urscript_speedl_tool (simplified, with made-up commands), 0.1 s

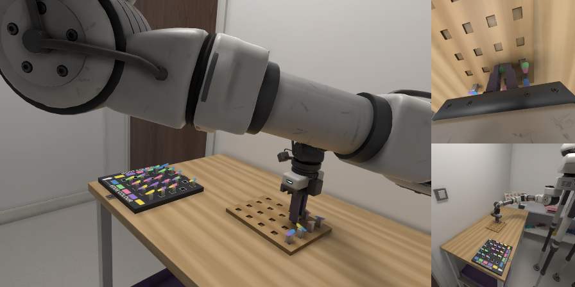R 239 350 624, 0 100 0, 78 0 62, 12. Base. Camera 382, 2 27 96, 100 -9 0

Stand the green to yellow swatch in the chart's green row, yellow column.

speedl(in_tool([0.000, -0.001, -0.035, 0.00, 0.00, 0.00]), a=5)
rq_move(235)
set_base([0.000, 0.000, 0.00])
